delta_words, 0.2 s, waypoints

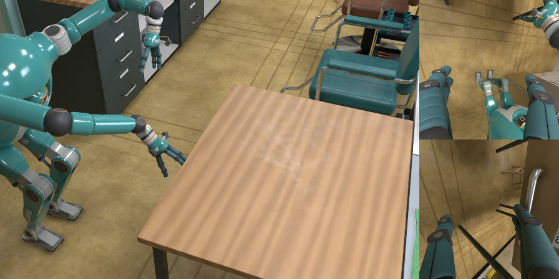R -119 1234 1308, 64 73 -24, 69 -68 -25, 112, tips 0 -77 146, 12 53 155, -12 52 155. L -246 1003 1670, -13 93 -35, -31 -37 -87, 126, tips 0 75 146, 12 -74 146, -12 -74 147. Base. Camera 1211, 0 64 77, 100 -1 0

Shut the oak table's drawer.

R left 3 up 24 cw 1 tipright 2 open 14t500498499i500547477m500549476 L left 2 up 1 tipaway 0t500499500i500501500m500501500 B500500500
